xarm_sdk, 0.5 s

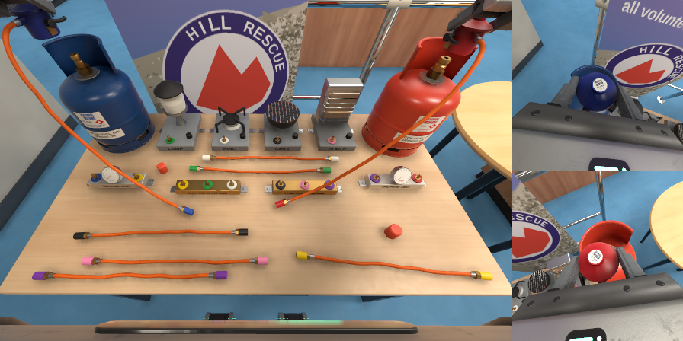R 641 -474 1133, 71 -13 -70, -17 -99 1, 67. L 662 490 1157, 78 15 -60, 17 -98 -1, 67. Base. Head 0 54. Camera 113 0 1322, 58 0 -81, 0 -100 0
right.set_servo_cartesian([640.9, -474.5, 1132.8, 179.1, -45.9, -9.2])
right.set_gripper_position(518)
left.set_servo_cartesian([662.5, 489.6, 1157.4, -178.8, -52.8, 9.1])
left.set_gripper_position(519)
base.move(0.0, 0.0, 0.0)
head.move(0.0, 54.4)

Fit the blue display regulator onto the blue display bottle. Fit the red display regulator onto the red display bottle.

right.set_servo_cartesian([691.2, -506.3, 1108.1, 179.7, -48.7, -0.4])
right.set_gripper_position(441)
left.set_servo_cartesian([705.4, 498.1, 1109.3, -179.6, -54.6, -0.4])
left.set_gripper_position(441)
base.move(0.1, -0.1, 0.0)
